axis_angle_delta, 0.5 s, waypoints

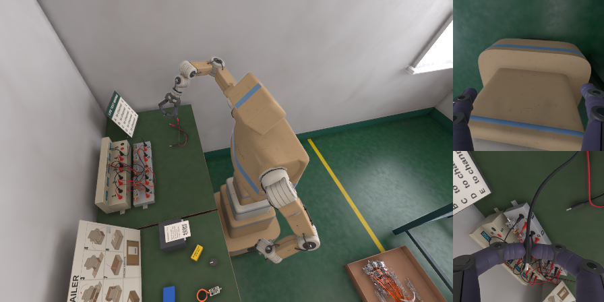R 429 -433 1006, 57 17 -80, -74 54 -41, 4, tips 0 -11 129, 0 10 130. L 26 314 502, -13 -23 -96, 99 7 -15, 126, tips 0 75 146, 0 -74 147. Base. Camera 342 563 1890, -18 -58 -80, -96 27 2

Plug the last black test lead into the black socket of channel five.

right position: -0.9 -7.8 14.6; rotation: -0.20 -0.94 0.28 29.2; gripper: 0.0; thumb: 0.0 1.4 -1.0; index: 0.0 -2.2 -1.6
left position: 0.0 0.0 0.0; rotation: 0.99 0.11 -0.03 0.1
